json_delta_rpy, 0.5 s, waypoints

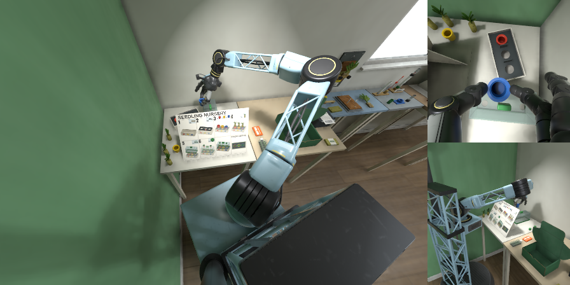R 737 -123 208, 12 43 -90, 96 -28 -1, 41, tips 0 -33 175, 30 95 176, 0 31 177, -30 96 176. Base. Camera 4 171 843, 51 -26 -82, -46 -89 0

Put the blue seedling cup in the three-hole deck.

{"arm": {"position": {"x": 58.9, "y": 51.8, "z": -78.1}, "rotation": {"roll": -0.1, "pitch": -0.3, "yaw": -3.4}, "grip": 0.17, "thumb": {"thumb_x": 0.0, "thumb_y": 13.4, "thumb_z": -3.9}, "index": {"index_x": 0.0, "index_y": -0.4, "index_z": 0.2}, "middle": {"middle_x": 0.0, "middle_y": -20.5, "middle_z": -5.9}, "ring": {"ring_x": 0.0, "ring_y": -0.2, "ring_z": 0.1}}, "base": {"forward": -0.1, "left": 0.0, "turn_left": 0.0}}
